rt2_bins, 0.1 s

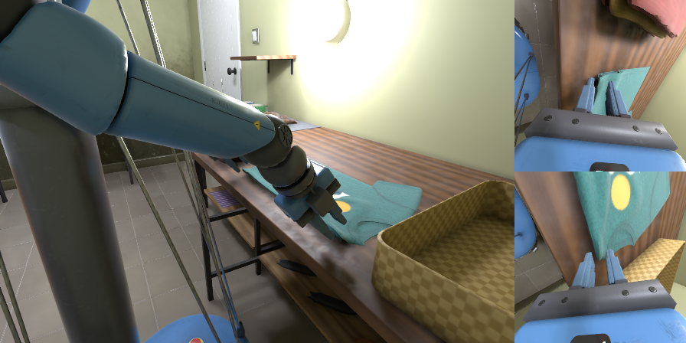R 283 -197 40, 62 -1 -79, 79 -1 62, 25. L 284 194 40, 62 0 -79, 79 0 62, 24. Base. Camera -56 -548 324, 44 82 -35, 88 -48 -2

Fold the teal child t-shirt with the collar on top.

0 129 128 133 128 134 128 176 129 128 133 128 134 128 174 128 128 128
